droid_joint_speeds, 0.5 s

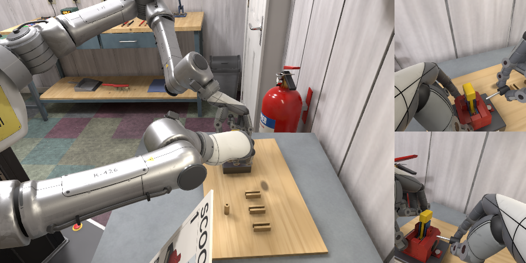R joints 86 10 -74 50 -96 25 -152, 711 295 86, 2 50 -86, 80 51 32, 0, tips 17 39 134, 19 61 136, 7 49 68, -12 46 60. L joints 91 86 -116 118 34 -36 126, 668 372 67, 22 -37 -91, -86 -51 0, 30, tips 13 -19 134, 16 -81 135, 7 -48 68, -11 -47 60. Torso joints 649. Camera 866 -167 507, -42 70 -58, 88 48 -4

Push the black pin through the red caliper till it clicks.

[-0.06, -0.01, 0.03, 0.00, 0.04, -0.06, 0.01, 1.00, 0.002, 0.000, 0.000, 0.000, 0.000, 0.000, 0.000, 0.000, 0.000, 0.000, 0.000, 0.000, 0.00, 0.00, 0.00, 0.00, 0.00, 0.00, 0.00, 0.86, 0.000, 0.000, 0.000, 0.000, 0.000, 0.000, 0.000, 0.000, 0.000, 0.000, 0.000, 0.000, 0.000]
